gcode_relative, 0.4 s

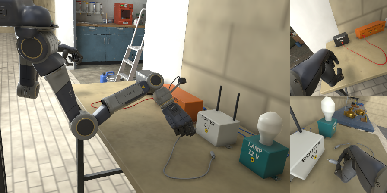R 584 -382 39, 45 0 -89, -1 -100 0, 0, tips 17 36 107, 19 53 107, 7 45 63, -10 43 56, -22 42 51. L 310 329 153, 22 -33 -92, -97 -9 -21, 5, tips 18 -32 106, 18 -62 108, 6 -43 74, -10 -40 66, -21 -39 59. Base. Camera -1 -1150 499, 43 85 -32, 90 -43 7

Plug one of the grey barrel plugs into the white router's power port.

T1 G91 G1 X17.6 Y4.5 Z-7.7 A0.1 B0.0 C-0.6 S0.0
T1 M100 (thumb) 0.1 -1.8 1.3
T1 M100 (index) -0.1 1.1 1.4
T1 M100 (middle) 0.0 -0.6 1.8
T1 M100 (ring) 0.1 -0.5 1.4
T1 M100 (little) 0.7 -0.5 1.6
T2 G91 G1 X0.3 Y0.4 Z-0.2 A0.0 B0.0 C0.0 S5.1
